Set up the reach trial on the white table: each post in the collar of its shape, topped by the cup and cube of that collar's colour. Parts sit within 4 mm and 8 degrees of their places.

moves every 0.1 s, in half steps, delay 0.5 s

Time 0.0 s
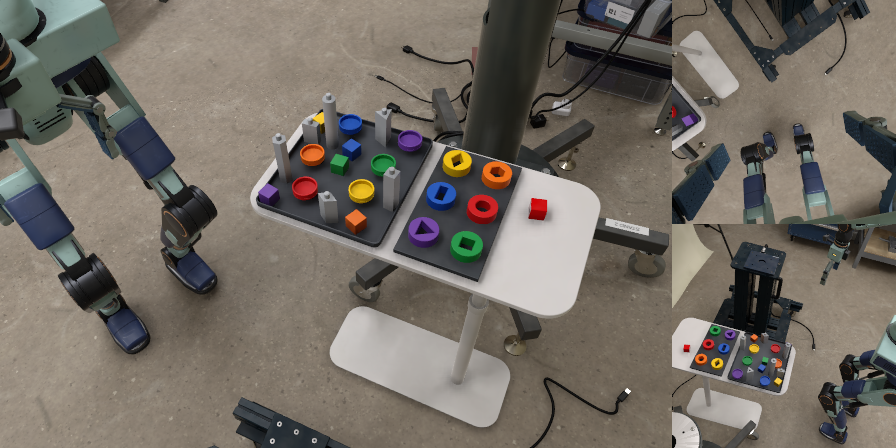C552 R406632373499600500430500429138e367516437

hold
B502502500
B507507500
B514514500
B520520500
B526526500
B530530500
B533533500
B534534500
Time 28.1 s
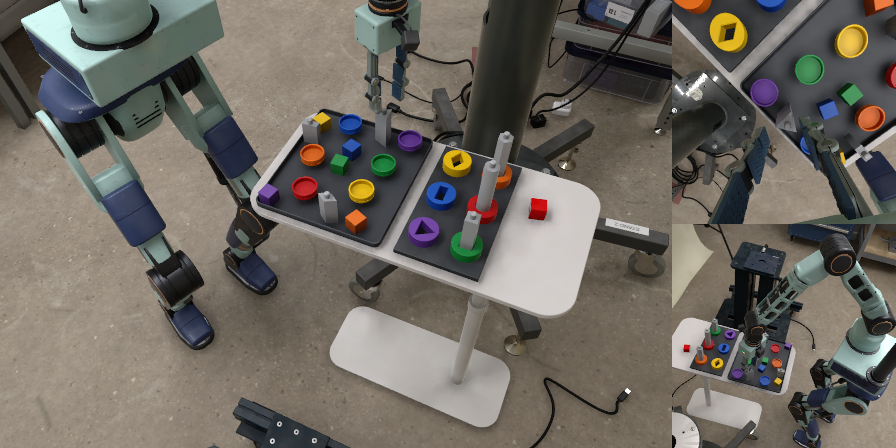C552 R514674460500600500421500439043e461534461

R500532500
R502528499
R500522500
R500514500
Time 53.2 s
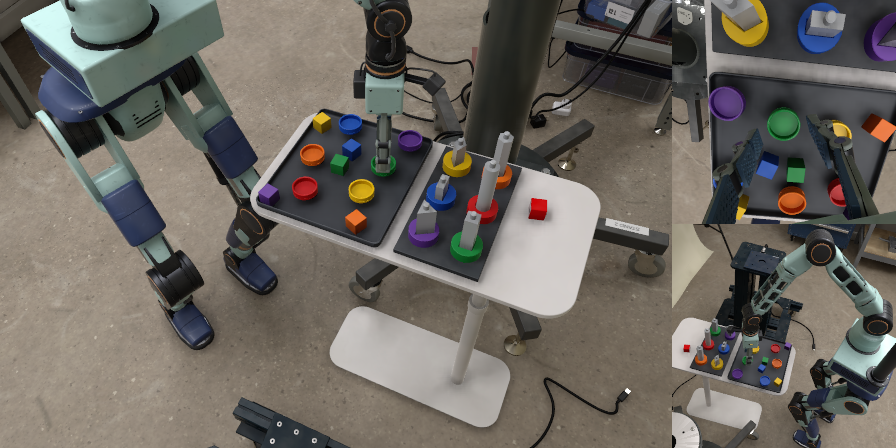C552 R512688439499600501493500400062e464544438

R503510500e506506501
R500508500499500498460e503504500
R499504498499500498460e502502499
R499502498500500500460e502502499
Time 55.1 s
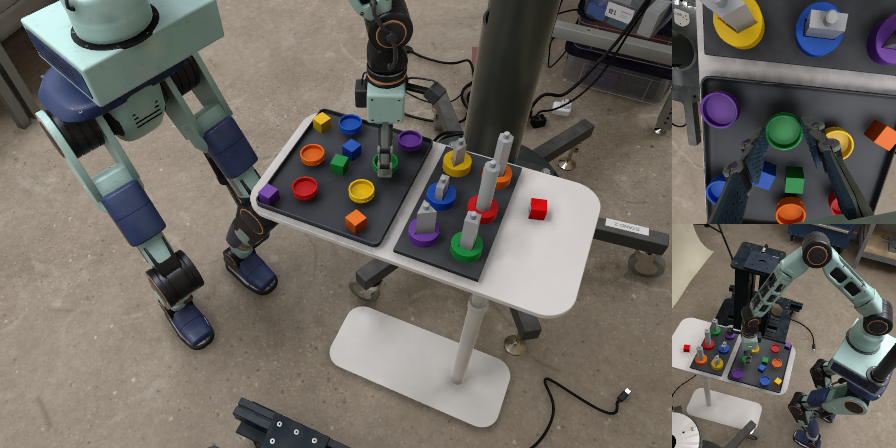C552 R514689436500600500493500400045e465546436

R553450423
R552450424
R553452423
R552456424
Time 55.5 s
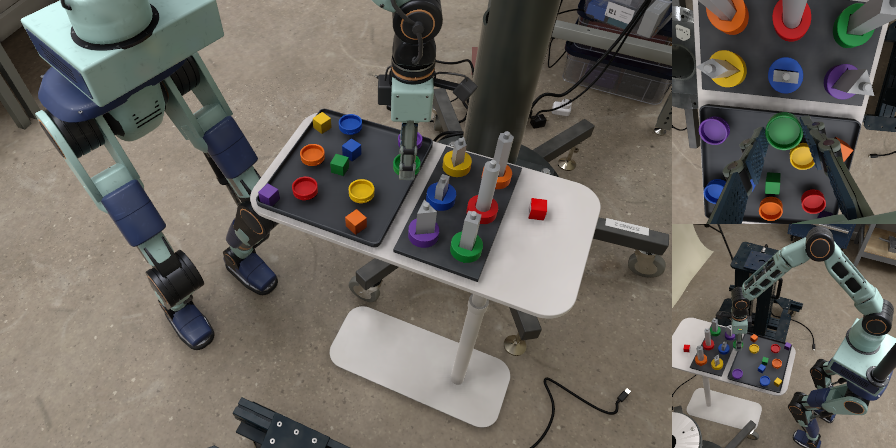C552 R523678423499600500493500400045e462546431

R548468429
R540480441
R528496462
R515508480
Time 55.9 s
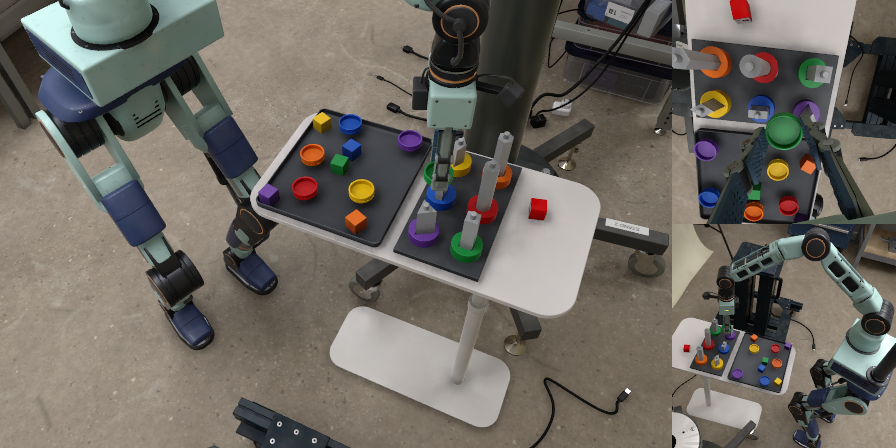C552 R536665405499600501493500400045e462552424

R506510492
hold
hold
hold
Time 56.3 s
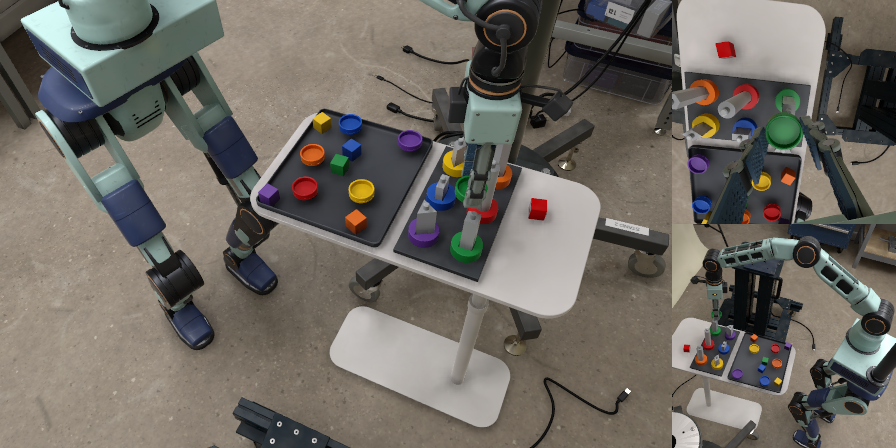C552 R544661392499600501492501400045e466561421

R500508500
R500516500
R500522500
R500522500
R500522500
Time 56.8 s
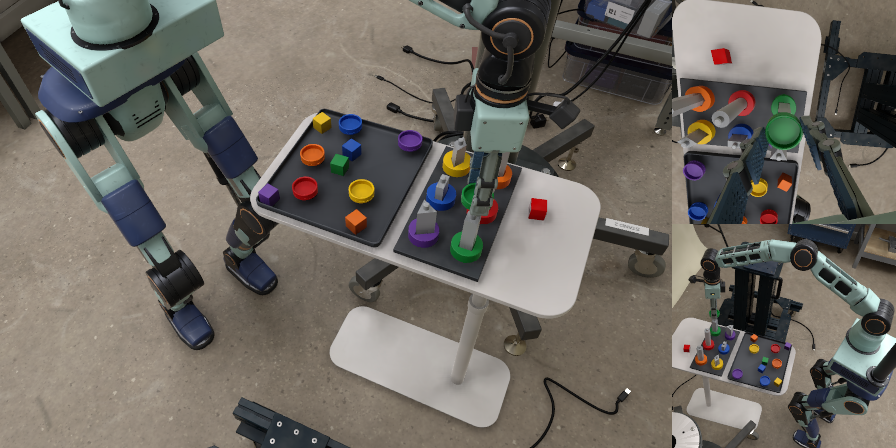C552 R545662391499600500492500400045e467564421

R502520499
R500516500
R500510500
hold
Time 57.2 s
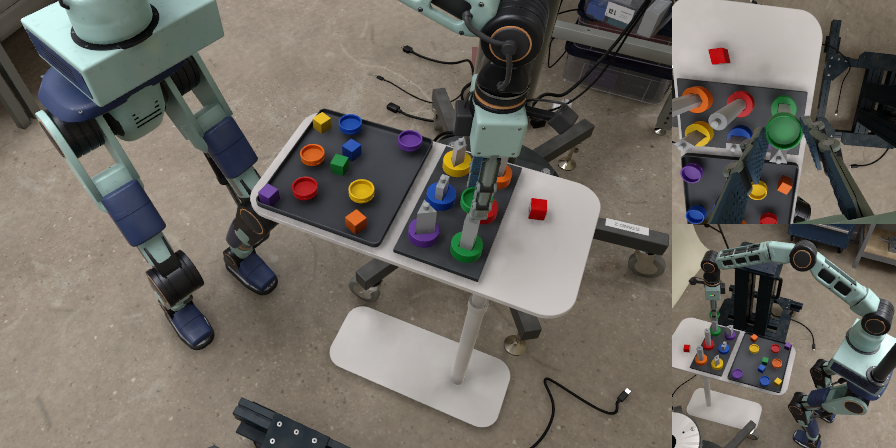C552 R545666391499600500492500400045e468566420

hold
R500500500500500500513
hold
hold
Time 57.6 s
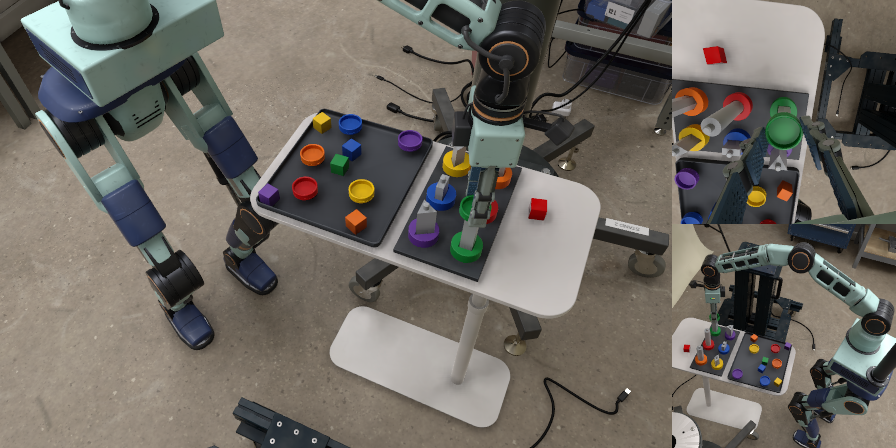C552 R545669391499600500492500400045e469568420

hold
R500498500
R500486500
R497472503
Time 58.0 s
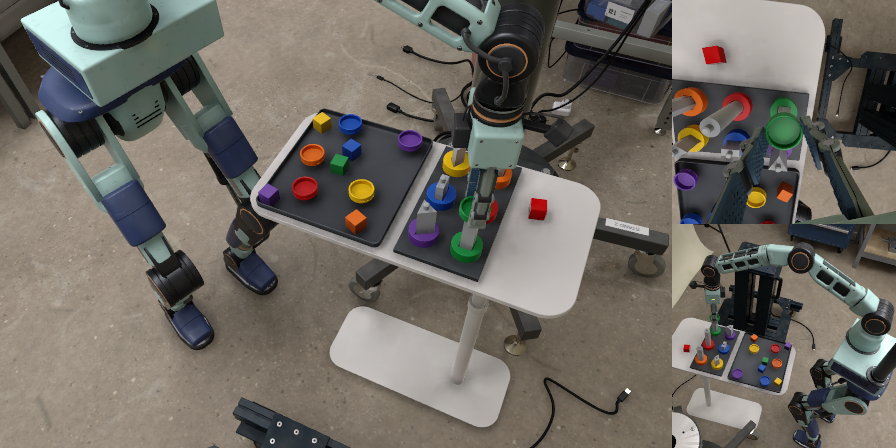C552 R545670391499600500492500400050e469568420

R483460514500498500500
R465460526500494500503
R443478541500486500500
R428504554500478500500e450430502
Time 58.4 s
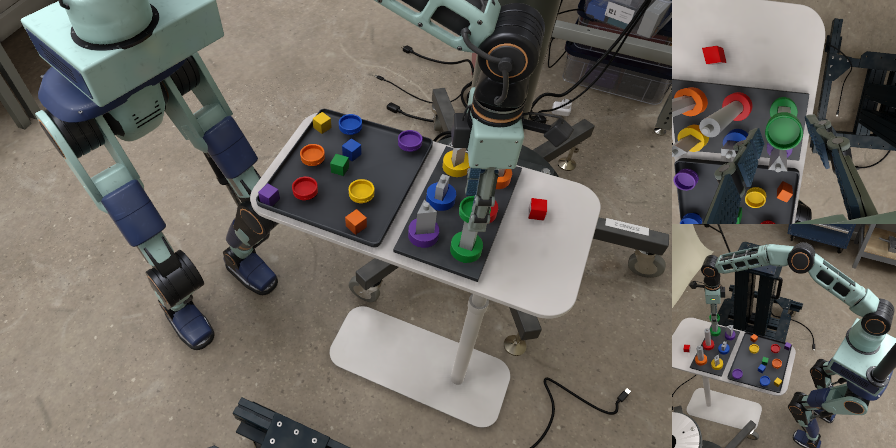C552 R545669391499600500492500400058e469567420

R419526559501472502500
R419538559501468502500
R423546558501468502500
R423552558501468502500
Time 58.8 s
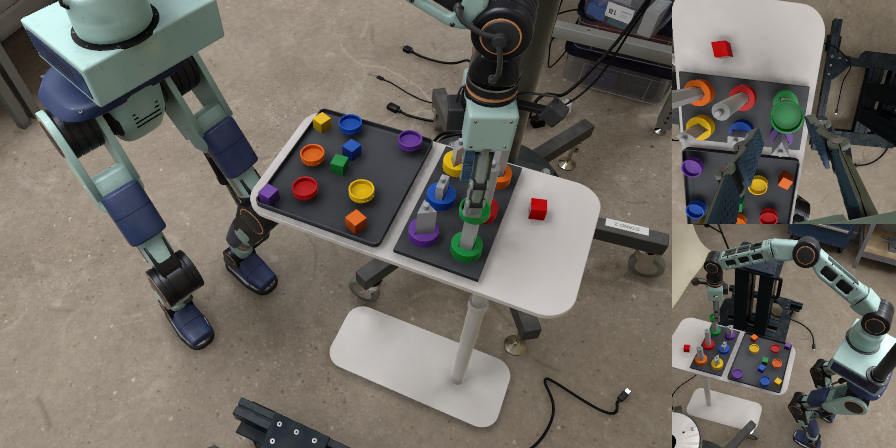C552 R540661395500600500496500400061e462554422

R424554555501468502500
R428556551501470502500
R439556545501478502500
R452550537501486502500
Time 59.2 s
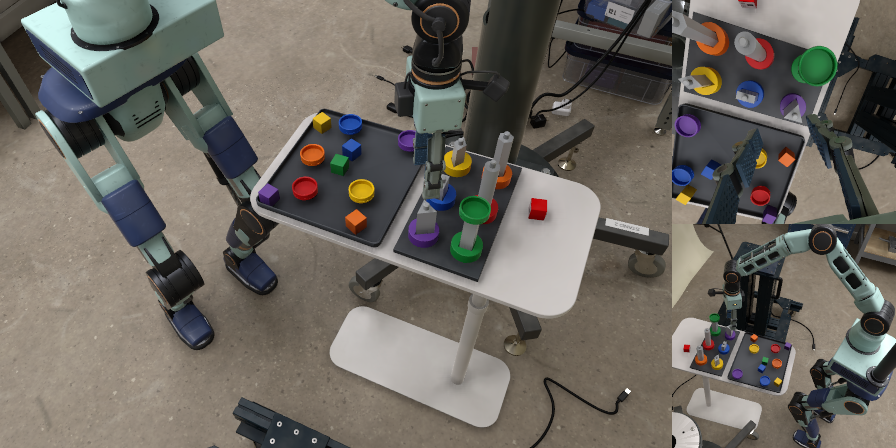C552 R523668407500600500518499402061e453544422

R469540523
R485528510
R495514504
hold
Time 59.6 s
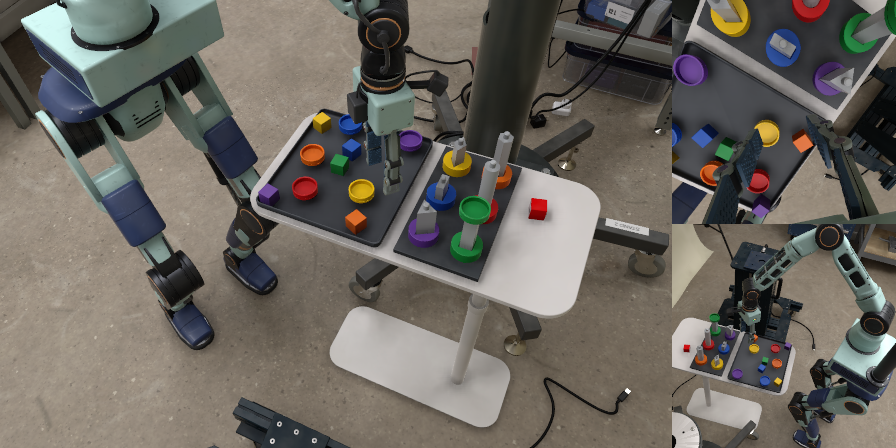C552 R507679419500600500539500408061e452541424

hold
R500508500
R500516500
R501524502
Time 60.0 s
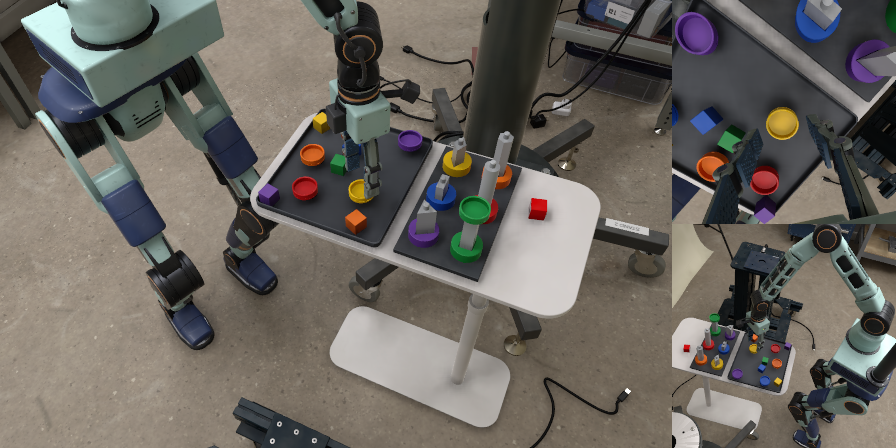C552 R501687424500600500543501410061e454543424

R503526500
R500526500
R500522500
R500514500
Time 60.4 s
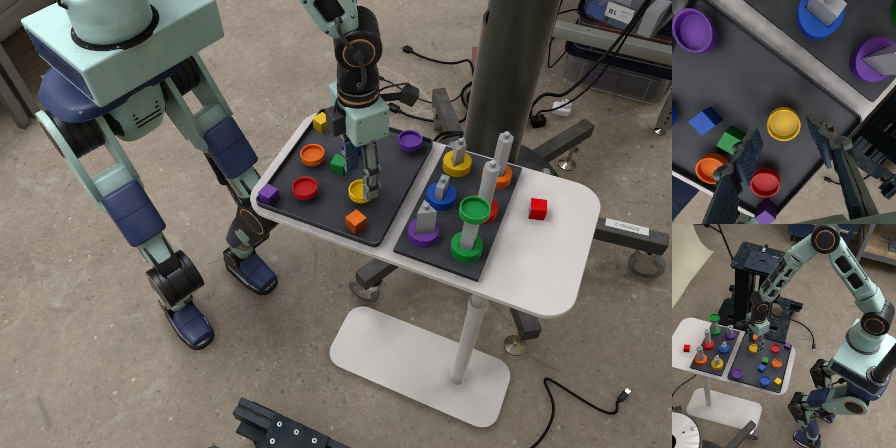C552 R501689424499600501543501410061e455544424

R500508500500498500460
R500504500500498500460
R500504500499500498460
R500502500499500498460
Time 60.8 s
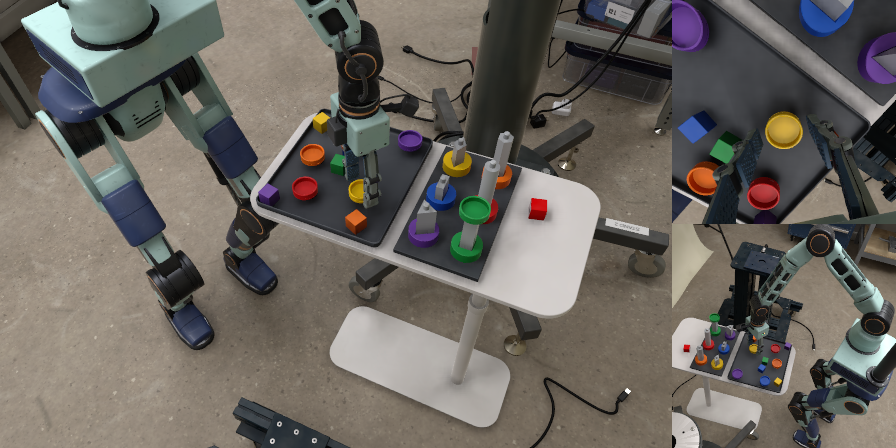C552 R501694424499600501543501410061e458548424

R500502500500500500490
R500502500500500500490
R500502500500500500490
hold
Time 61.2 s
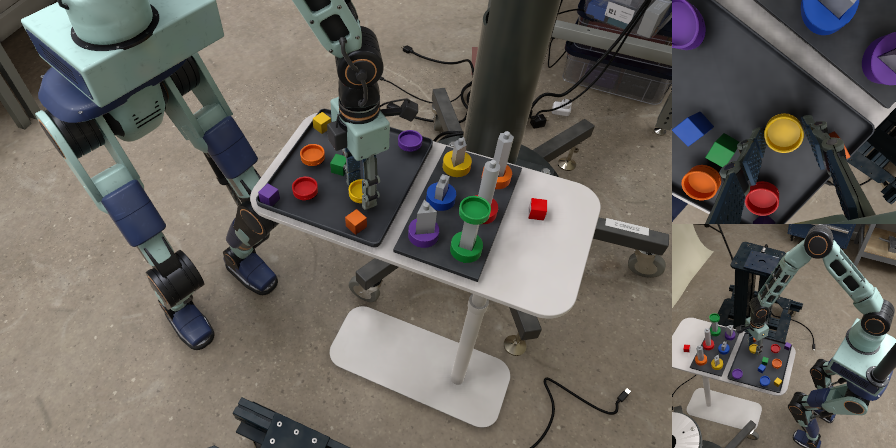C552 R501696424500600500544501410046e459548424

hold
R504490502
R514476504
R536458512
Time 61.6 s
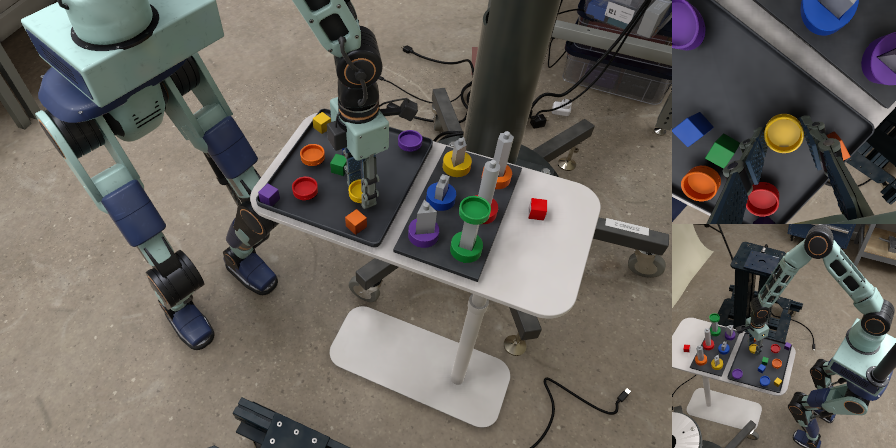C552 R501696424500600500544500410045e459548424

R555448520
R573444526
R580446528
R587448530
R587450530
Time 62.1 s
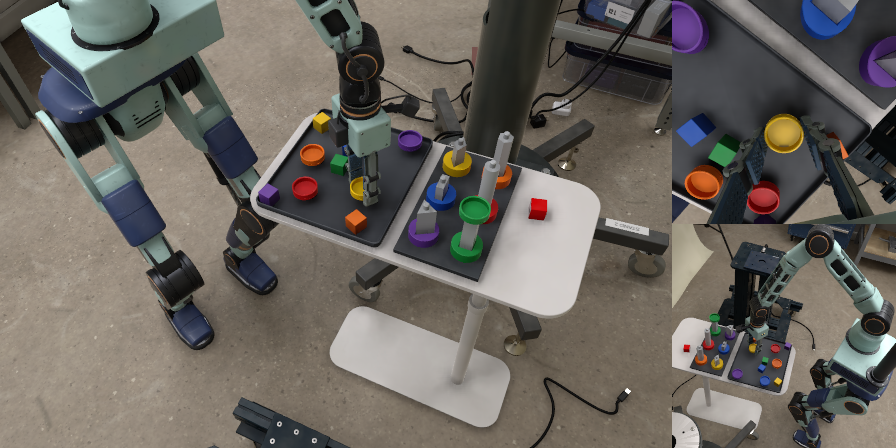C552 R503692424500600500544500410045e458546425

R588452531
R587458530
R578470526
R567482522
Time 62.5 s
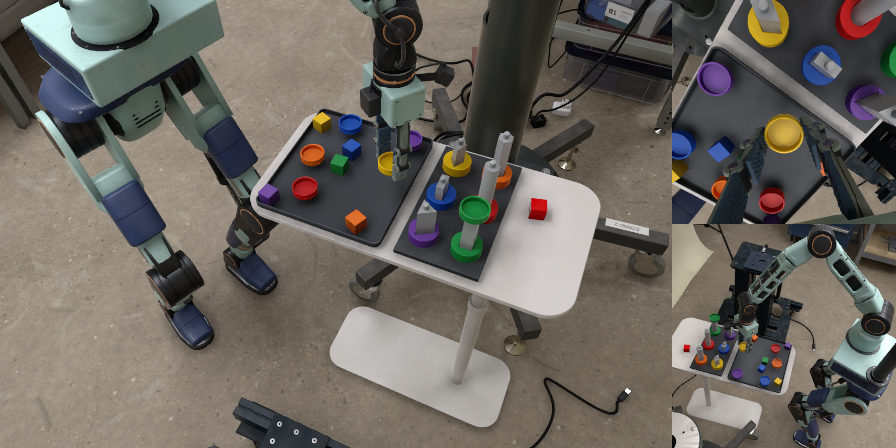C552 R519680430499600500544500410045e461546429

R544500516
R522512508
R508510501
hold
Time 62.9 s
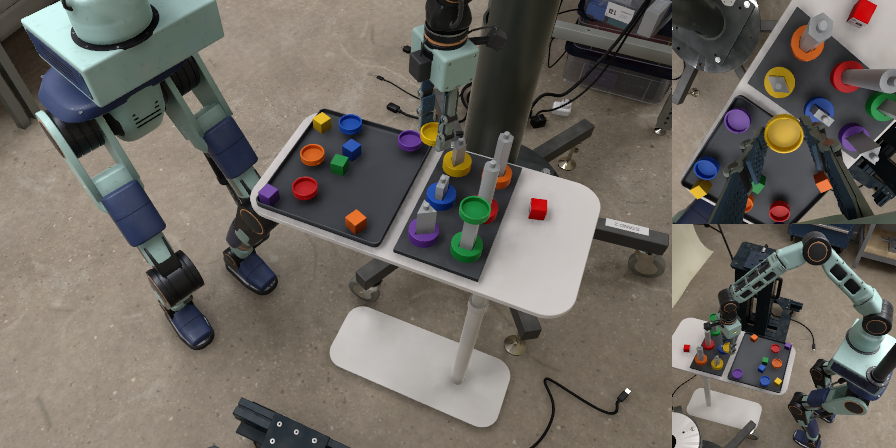C552 R538670436499600500544500410045e468551434

hold
hold
R500508500
R500516500
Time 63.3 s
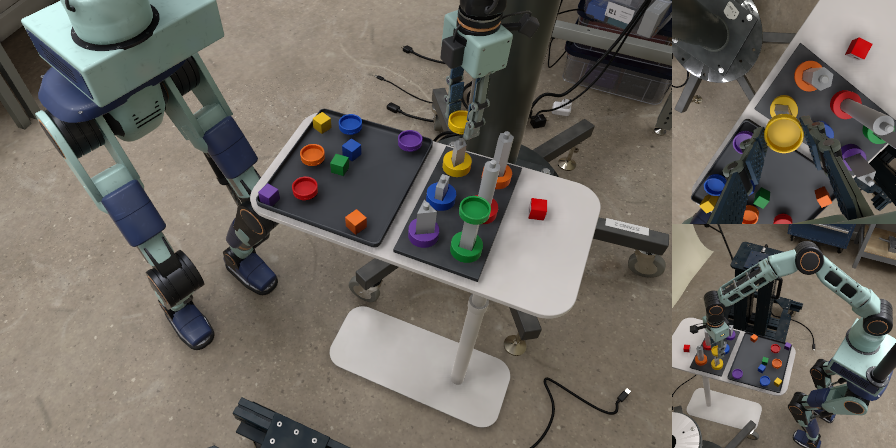C552 R546671439499600500544500410045e471556436

R500522500
R500522500
R501522502
R501520502
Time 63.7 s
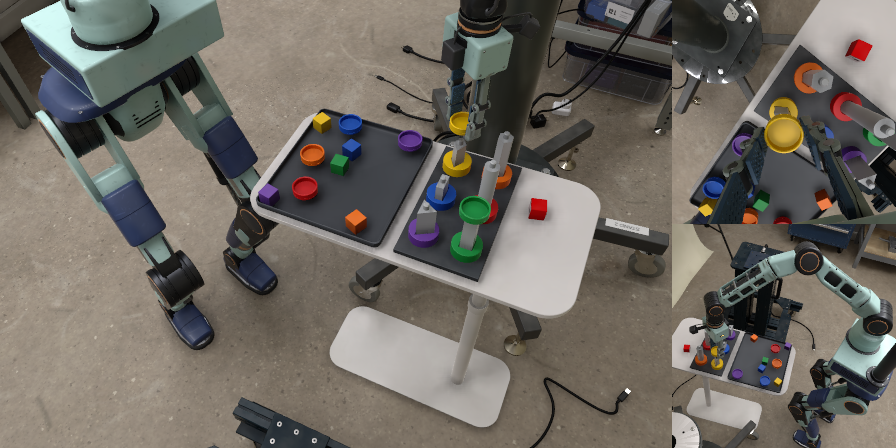C552 R547671439500600500544500410045e471556436

R500514500
R499510498
hold
hold
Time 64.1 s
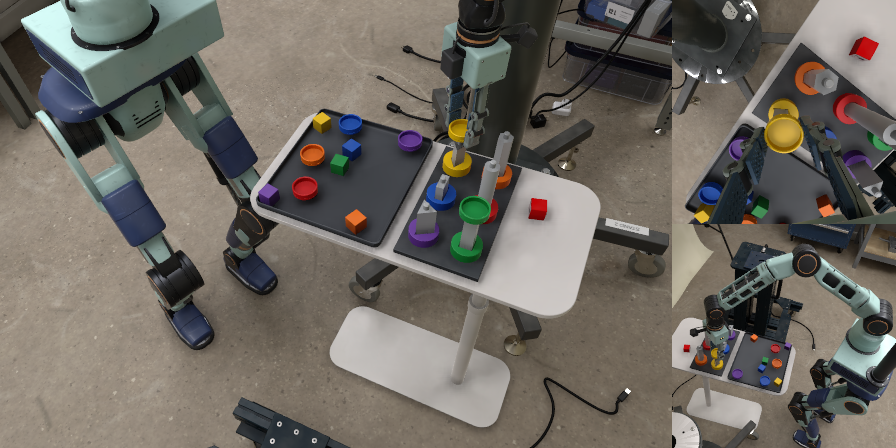C552 R547676439500600500544500410045e473559436

hold
R500500500500502500514
hold
hold
